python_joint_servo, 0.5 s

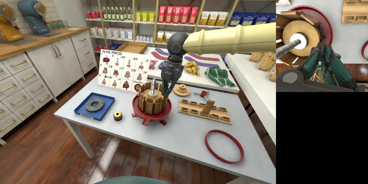R joints 128 35 67 118 -62 -76 -82, 601 -47 983, 0 3 -100, -43 -90 -3, 8. Torso joints 495. Head 11 40. Camera 134 15 1353, 75 14 -64, 19 -98 0
arm.servo_j([2.230, 0.617, 1.166, 2.053, -1.088, -1.321, -1.430])
arm.gripper.move(0.008)
torso.move(0.495)
head.move(0.186, 0.698)

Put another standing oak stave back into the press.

arm.servo_j([2.220, 0.615, 1.152, 2.062, -1.105, -1.302, -1.423])
arm.gripper.move(0.000)
head.move(0.189, 0.696)
